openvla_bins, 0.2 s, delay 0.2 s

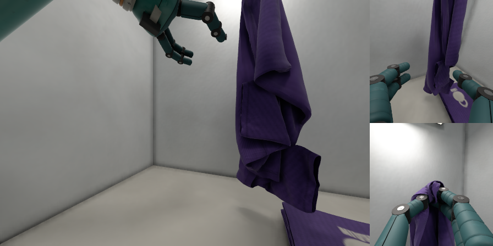R 209 -471 354, 77 -18 61, 62 0 -79, 0, tips 0 -4 146, 12 4 147, -12 3 147. L 37 -172 281, 77 21 61, 62 -1 -78, 80, tips 0 49 145, 12 -48 146, -12 -48 146. Base. Head 10 0. Camera 308, 0 -100 0

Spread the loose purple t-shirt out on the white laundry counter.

128 128 128 128 128 128 0 128 128 128 128 128 128 128 128 128 128 128 128 128 128 128 162 128 128 128 128 128 128 128 128 128 128 128 128 128 128
